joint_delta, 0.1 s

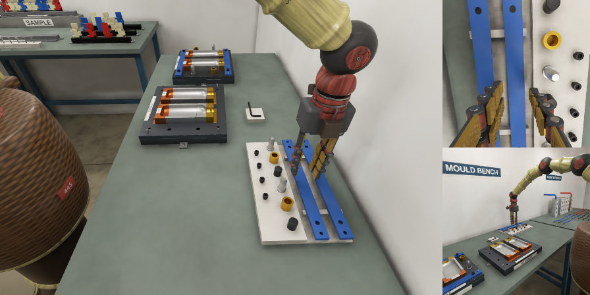R joints -5 52 20 53 0 55 89, 795 69 70, -1 0 -100, -99 -11 1, 37. Torso joints 319. Camera 629 -334 481, -7 74 -67, 100 9 -1

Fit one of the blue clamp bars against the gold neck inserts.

R500514504495500486499500
